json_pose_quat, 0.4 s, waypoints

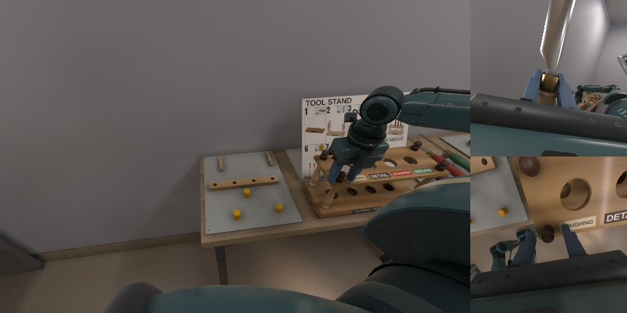R 303 -438 138, 1 0 -100, -28 -96 0, 46. L 336 342 506, 46 -83 32, -87 -48 1, 26. Base. Head -25 42. Camera 106 -35 525, 67 -31 -67, -42 -91 0
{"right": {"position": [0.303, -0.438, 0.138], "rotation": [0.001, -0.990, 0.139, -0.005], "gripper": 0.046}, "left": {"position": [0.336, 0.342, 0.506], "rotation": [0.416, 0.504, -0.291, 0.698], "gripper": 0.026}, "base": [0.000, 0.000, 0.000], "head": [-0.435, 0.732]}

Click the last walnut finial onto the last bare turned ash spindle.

{"right": {"position": [0.293, -0.435, 0.198], "rotation": [0.001, -0.990, 0.139, -0.006]}, "left": {"position": [0.335, 0.342, 0.507], "rotation": [0.416, 0.503, -0.291, 0.699], "gripper": 0.000}}
